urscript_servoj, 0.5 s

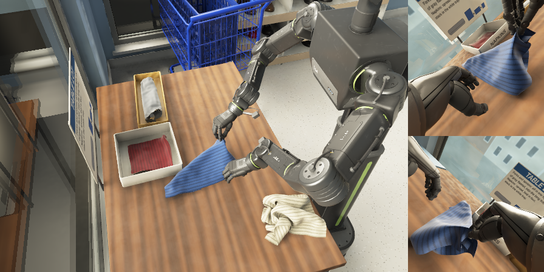R joints 24 39 -61 117 2 -54 57, 463 -61 923, 21 18 -96, 92 31 26, 0, tips 12 30 106, 16 41 105, 2 40 106, -11 39 102, -23 40 91. L joints 73 40 -121 114 10 -52 106, 440 92 883, 0 -14 -99, -98 18 -3, 42, tips 13 -12 104, 18 -67 105, 3 -67 105, -11 -67 102, -24 -68 92. Torso joints 842. Base. Camera 666 801 1906, -11 -67 -74, -98 19 -3
servoj([0.4242, 0.6836, -1.0581, 2.0344, 0.0411, -0.9379, 0.9989]) # right
rq_move(255) # right
set_thumb([0.012, 0.030, 0.106]) # right
set_index([0.016, 0.041, 0.105]) # right
set_middle([0.002, 0.040, 0.106]) # right
set_ring([-0.011, 0.039, 0.102]) # right
set_little([-0.023, 0.040, 0.091]) # right
servoj([1.2778, 0.6979, -2.1116, 1.9878, 0.1707, -0.9119, 1.8568]) # left
rq_move(121) # left
set_thumb([0.013, -0.012, 0.104]) # left
set_index([0.018, -0.067, 0.105]) # left
set_middle([0.003, -0.067, 0.105]) # left
set_ring([-0.011, -0.067, 0.102]) # left
set_little([-0.024, -0.068, 0.092]) # left
set_torso([0.842])
set_base([0.000, 0.000, 0.0000])

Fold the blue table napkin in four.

servoj([0.4136, 0.7239, -1.0377, 2.1759, -0.0281, -1.0045, 1.0517]) # right
set_thumb([0.016, 0.056, 0.095]) # right
set_index([0.016, 0.028, 0.099]) # right
set_middle([0.004, 0.032, 0.102]) # right
set_little([-0.023, 0.039, 0.091]) # right
servoj([1.2769, 0.6973, -2.1116, 1.9867, 0.1697, -0.9118, 1.8573]) # left
rq_move(119) # left
set_ring([-0.010, -0.067, 0.102]) # left
set_little([-0.023, -0.069, 0.092]) # left
set_base([0.000, 0.000, -0.0002])
